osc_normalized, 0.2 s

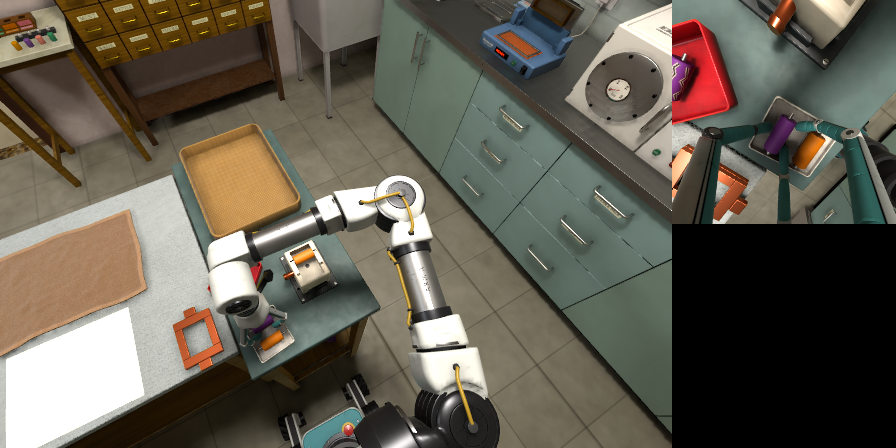R 416 48 20, 0 0 -100, -99 -15 0, 40, tips 0 -26 200, 23 13 200, -22 13 200. Camera 154 -34 895, 45 -22 -87, -44 -90 0

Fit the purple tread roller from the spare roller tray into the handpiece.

[0.000, 0.000, 0.000, 0.000, 0.000, 0.000, 0.65, 0.000, 0.009, 0.000, -0.014, -0.008, 0.000, 0.006, -0.006, 0.000]
